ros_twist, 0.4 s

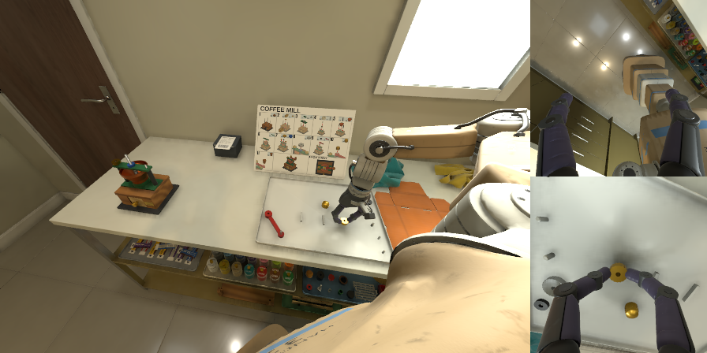R 242 -503 36, 0 0 -100, 48 87 0, 18, tips 0 -18 145, 0 16 145. L 317 297 438, 0 0 -100, 0 -100 0, 126, tips 0 75 146, 0 -74 147. Base. Head -36 42. Camera 86 -51 591, 60 -43 -67, -58 -81 0

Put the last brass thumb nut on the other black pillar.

right_twist: {linear: {x: 0.070, y: 0.068, z: 0.055}, angular: {x: 0.01, y: 0.00, z: 1.23}}
right_gripper: {position: 0.003}
right_thumb: {thumb_x: 0.000, thumb_y: 0.000, thumb_z: 0.000}
right_index: {index_x: 0.000, index_y: 0.000, index_z: 0.000}
left_twist: {linear: {x: 0.000, y: 0.000, z: 0.000}, angular: {x: 0.00, y: 0.00, z: 0.00}}
left_gripper: {position: 0.126}
left_thumb: {thumb_x: 0.000, thumb_y: 0.000, thumb_z: 0.000}
left_index: {index_x: 0.000, index_y: 0.000, index_z: 0.000}
cmd_vel: {linear: {x: 0.000, y: 0.000}, angular: {z: 0.000}}
head: {pan: 0.00, tilt: 0.00}
